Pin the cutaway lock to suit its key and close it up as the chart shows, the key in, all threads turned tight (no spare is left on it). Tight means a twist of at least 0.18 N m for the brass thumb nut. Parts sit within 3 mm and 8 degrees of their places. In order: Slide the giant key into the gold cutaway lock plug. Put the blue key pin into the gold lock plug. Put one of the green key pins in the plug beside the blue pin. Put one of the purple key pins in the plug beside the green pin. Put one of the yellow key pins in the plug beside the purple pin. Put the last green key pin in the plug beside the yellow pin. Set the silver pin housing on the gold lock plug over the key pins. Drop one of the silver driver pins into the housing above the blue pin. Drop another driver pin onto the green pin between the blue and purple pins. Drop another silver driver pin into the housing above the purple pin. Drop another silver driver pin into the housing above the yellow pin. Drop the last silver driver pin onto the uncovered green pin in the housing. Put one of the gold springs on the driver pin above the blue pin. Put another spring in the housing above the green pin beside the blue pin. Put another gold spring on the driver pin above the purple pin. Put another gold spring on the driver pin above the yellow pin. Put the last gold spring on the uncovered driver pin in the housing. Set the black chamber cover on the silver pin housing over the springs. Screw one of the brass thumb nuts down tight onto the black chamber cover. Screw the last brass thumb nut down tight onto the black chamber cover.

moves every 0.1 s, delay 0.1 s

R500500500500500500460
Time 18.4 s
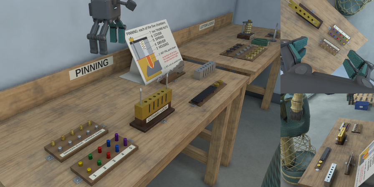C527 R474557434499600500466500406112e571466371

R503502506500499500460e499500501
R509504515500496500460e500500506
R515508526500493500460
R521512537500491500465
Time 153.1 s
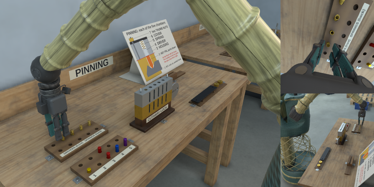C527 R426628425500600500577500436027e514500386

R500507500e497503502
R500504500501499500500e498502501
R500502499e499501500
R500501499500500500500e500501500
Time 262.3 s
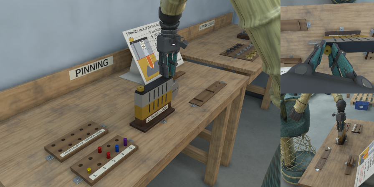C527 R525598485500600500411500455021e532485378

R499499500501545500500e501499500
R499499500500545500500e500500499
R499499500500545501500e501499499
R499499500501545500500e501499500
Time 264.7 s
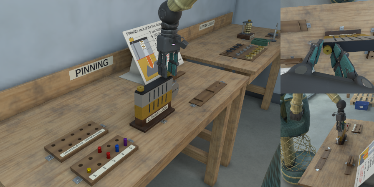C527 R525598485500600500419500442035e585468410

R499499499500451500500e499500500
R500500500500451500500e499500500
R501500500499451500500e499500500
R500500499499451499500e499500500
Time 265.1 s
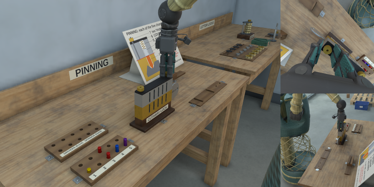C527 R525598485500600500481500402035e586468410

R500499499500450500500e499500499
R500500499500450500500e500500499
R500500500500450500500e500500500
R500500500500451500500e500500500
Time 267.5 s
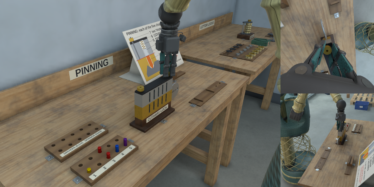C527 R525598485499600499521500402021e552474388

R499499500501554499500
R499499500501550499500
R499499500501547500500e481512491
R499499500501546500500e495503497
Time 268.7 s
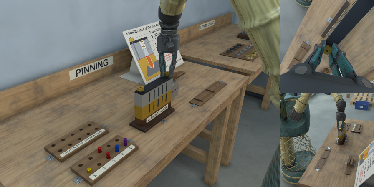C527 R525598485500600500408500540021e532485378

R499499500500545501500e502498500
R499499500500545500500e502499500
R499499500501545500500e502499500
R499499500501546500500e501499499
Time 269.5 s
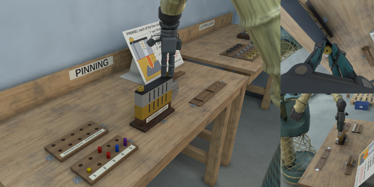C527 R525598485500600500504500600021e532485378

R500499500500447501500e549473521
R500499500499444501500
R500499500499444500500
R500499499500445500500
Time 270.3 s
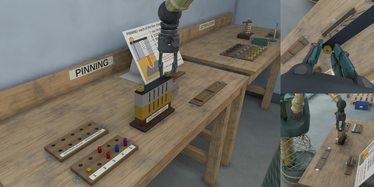C527 R525598485500600500400500498035e571469400

R500499499500448500500e538499526
R500499500500450500500e518500513
R500500499500451500500e504500503
R499500499500451500500e500500500
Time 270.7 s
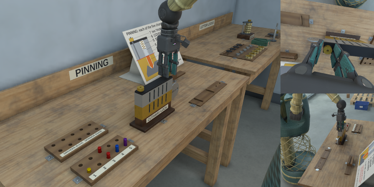C527 R525597485500600500431500428035e586468410

R500499499500451500500e499500499
R501500500499451500500e499500499
R500500500499451500500e499501500
R499500500500451500500e499500500
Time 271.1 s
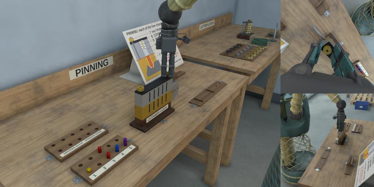C527 R525597485500600500490500400035e586468410

R500499499500450500500e500500499
R500499499500450500500e500500499
R500500500500450500500e500500500
R500500500500450500500e499500500
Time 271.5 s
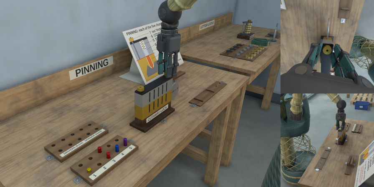C527 R525597485500600500569500428035e586468410

R500500499500451500495e499500500
R500499499500451500500e500500500
R500499499500452500500e500500500
R500500500500467500500e499500500
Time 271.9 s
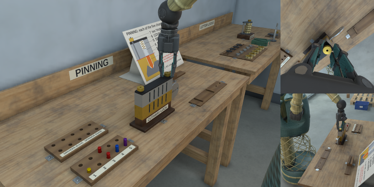C527 R525597485500600500600500495030e586468410

hold
R500500500500498500500
hold
hold
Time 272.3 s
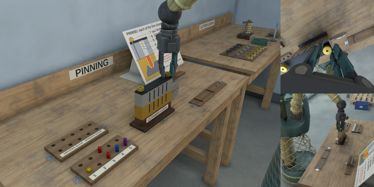C527 R525598485500600500599500515030e586468410

hold
R500499499500523500484
R500499499500547500500e459501470
R498499498501554500500
R499499500501554499500e449507467
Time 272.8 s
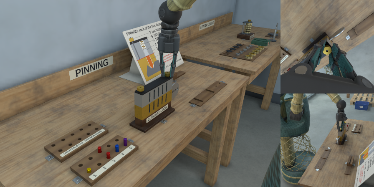C527 R525598485500600499598500480022e578468404

R500499500500554500500e448511468
R500499500501555500492
R500499500501555499500
R500499500500554499500e448521473
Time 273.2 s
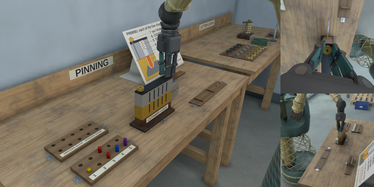C527 R525598485499600499560500420021e557472391

R499499500500554499500
R499499500501554499500
R499499500501551499500
R499499500501547499500e479513490
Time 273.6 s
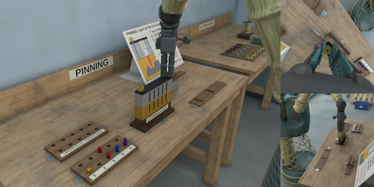C527 R525598485499600499480499402021e537481380

R499499500501545499500e494504497
R500499500501545500500e501500499
R499499500500545501500e502499500
R499499500500545501500e502499500
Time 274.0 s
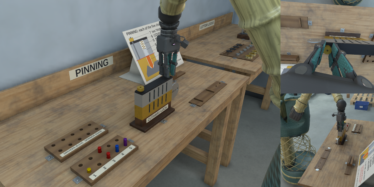C527 R525598485500600500415500447021e532485378

R499499499501546500500e502499500
R499499499501546500500e502499500
R499499499500545501500e501499500
R499499500500545501500e501499501
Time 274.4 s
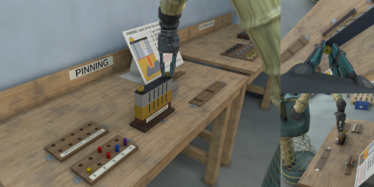C527 R525598485500600500401500515021e532485377

R499499500500545500500e503498502
R499499500500545500500e503498501
R499499500500545501500e502499500
R499499500501545501500e501499500
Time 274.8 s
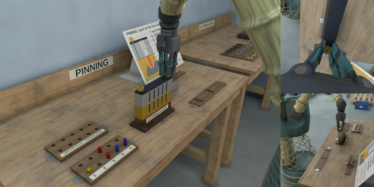C527 R525598485500600500434500575021e532485378

R499499500501545500500e501499500
R499499500500545500500e502498500
R499499500500533501510e507495502
R499499500500495501504e524485509
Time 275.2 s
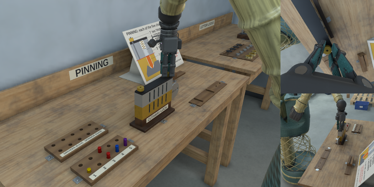C527 R525598485501600500497500600021e532485378

R499499500500460500514
R501499500500446500500
R501499499500445500500
R501500499499446500500
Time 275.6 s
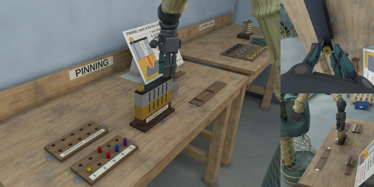C527 R525598485500600500458500591035e545477384

R500500500499446500500
R500500500500445500500
R501499499500445500500
R500499499499446500500
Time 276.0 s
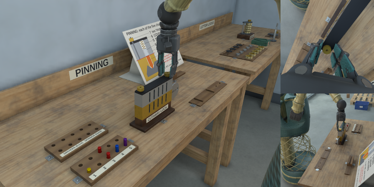C527 R525598485500600500404500529035e566470396

R500500500499447500500
R500500501500449500500e538499527
R500499500500450500500e519499514
R500499498500450500500e504499503
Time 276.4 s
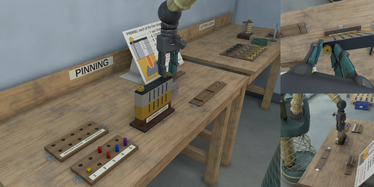C527 R525598485500600500413500450035e585468409

R499500498500451500500e499500500
R500500500499451500500e499501500
R501500501499450500494e499501500
R500500500500451500500e499500499
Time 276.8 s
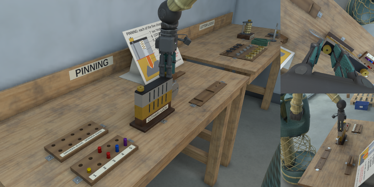C527 R525597485500600500472500404035e586468410

R500499499500451500500e500499499
R500499499500460500500e500500500
R500500500500480500500
hold
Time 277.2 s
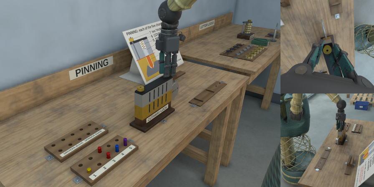C527 R525597485500600500540500408029e586468410

hold
R500500499500500500500
hold
R500500499500510500485
R500499499500532500500e470499477
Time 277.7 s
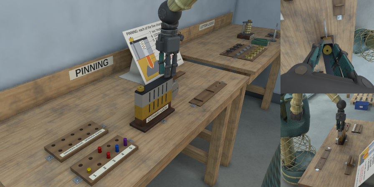C527 R525598485500600500545500410029e587468411

R499499499501549500500
R499499499501554499500
R500499500500555500500
R500499500501555500492
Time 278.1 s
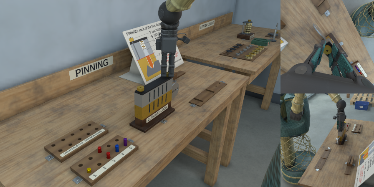C527 R525598485500600500483500401021e571469399

R500499500501555499500e447516468
R499499500501555499500
R499499500501554499500
R499499500501554499500e450525475
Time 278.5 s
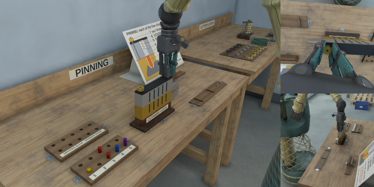C527 R525598485499600499415499448021e550475387

R499499500500553499500
R499499500501549499500e470518486
R499499500501546499500e488508493
R499499500500545500500e497502498
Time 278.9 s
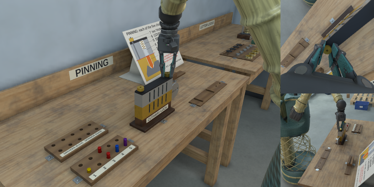C527 R525598485500600500403500525021e533484378

R499499500500545501500e500500499
R499499500500545500500e501499500
R499499500500545500500e502498500
R499499500501542501500e503498500
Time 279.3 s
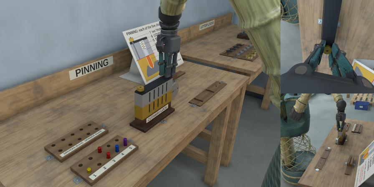C527 R525598485500600500441501581021e532485378

R500500500500492500500e500500500
hold
hold
hold
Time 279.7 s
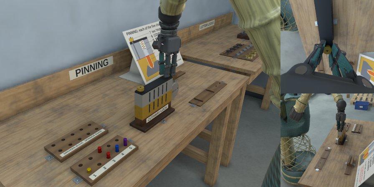C527 R525598485501600500451501587021e532485378

hold
R500500500500505500490
R500500500500510500500e502499501
R500500500500512500500e507495503
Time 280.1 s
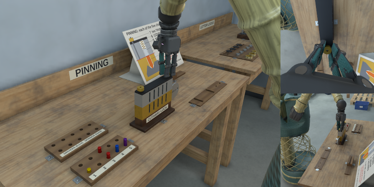C527 R525598485501600500452501588021e531486378

R500500500500512500500
R500500500500509500500
R500500500500497500500
R500500500500494500500
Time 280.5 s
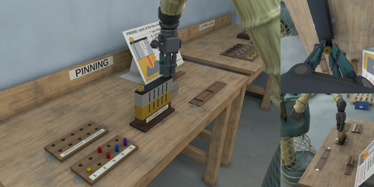C527 R525598485501600499465501594022e532485378

hold
hold
hold
R500500500500500500517
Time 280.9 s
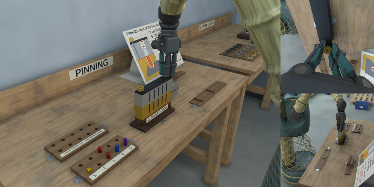C527 R525598485501600499460501592021e533484379

hold
hold
hold
R500495499
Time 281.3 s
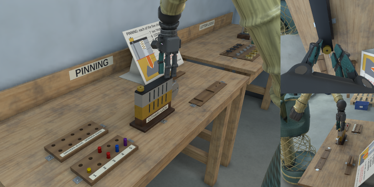C527 R525598485501600499460501592039e533484379

R500485499
R501473497500500500540e514491490
R503461491500500500540e527483485
R508457483500500500540e536479478
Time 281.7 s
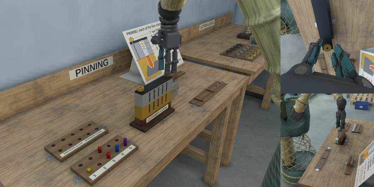C527 R525592485501600499460501592043e536482376

R513461473500500500540e549475474
R515470467500500500529e551477472
R515477467e546482473
R512485471e537488478
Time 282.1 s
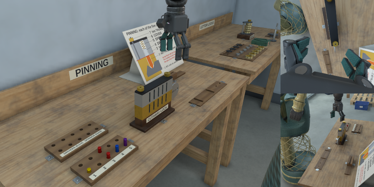C527 R530575474500600500460500592111e556472365

R508492480e525493485
R505496488e515496493
hold
hold
